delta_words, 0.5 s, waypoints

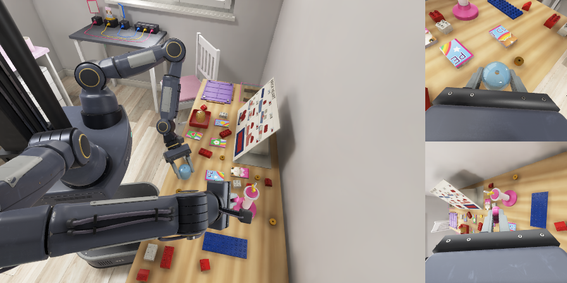R 102 534 286, 51 69 51, -2 60 -80, 11. L -56 760 526, 43 64 -64, -82 -1 -57, 57. Base. Camera 794, 6 72 69, 100 -8 0

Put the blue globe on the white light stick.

R right 0 close 11 L right 22 up 103 near 12 ccw 1 close 6 B500500500
